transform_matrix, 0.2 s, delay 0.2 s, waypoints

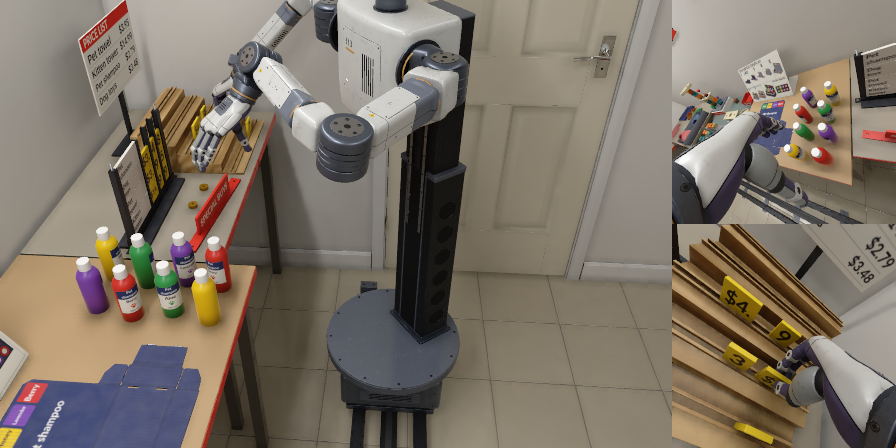R 234 -694 865, 0 0 -100, 80 -59 0, 3, tips 15 36 124, 24 54 125, 6 54 125, -10 40 62, -20 38 55. L 502 13 1148, 0 0 -100, -100 0 0, 96, tips 15 12 123, 21 -106 124, 4 -106 125, -13 -107 122, -28 -104 102. Base. Camera 884 1160 1855, -40 -69 -61, -86 52 -2
right matrix: 0.595 0.804 0.001 0.234 0.804 -0.595 -0.002 -0.694 -0.001 0.002 -1.000 0.865; gripper: 0.003; thumb: 0.015 0.036 0.124; index: 0.024 0.054 0.125; middle: 0.006 0.054 0.125; ring: -0.010 0.040 0.062; little: -0.020 0.038 0.055
left matrix: 0.001 -1.000 0.000 0.502 -1.000 -0.001 0.000 0.013 0.000 0.000 -1.000 1.148; gripper: 0.096; thumb: 0.015 0.012 0.123; index: 0.021 -0.106 0.124; middle: 0.004 -0.106 0.125; ring: -0.013 -0.107 0.122; little: -0.028 -0.104 0.102
base: 0.000 0.000 0.000

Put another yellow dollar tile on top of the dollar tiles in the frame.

right matrix: 0.595 0.804 0.000 0.240 0.804 -0.595 -0.002 -0.685 -0.001 0.001 -1.000 0.935; gripper: 0.000; thumb: 0.018 0.057 0.115; index: 0.021 0.044 0.121; middle: 0.005 0.043 0.119; ring: -0.010 0.040 0.063
left matrix: 0.001 -1.000 0.000 0.502 -1.000 -0.001 0.000 0.012 0.000 0.000 -1.000 1.147
